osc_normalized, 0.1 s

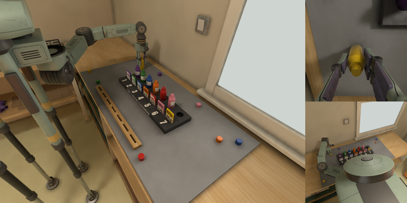R 786 190 79, 0 0 -100, -100 0 0, 34. Base. Camera 242 -784 606, 43 64 -64, 84 -54 2

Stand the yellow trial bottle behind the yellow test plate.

[0.000, 0.000, 0.032, 0.000, 0.000, 0.000, 0.49, 0.000, 0.000, 0.000]
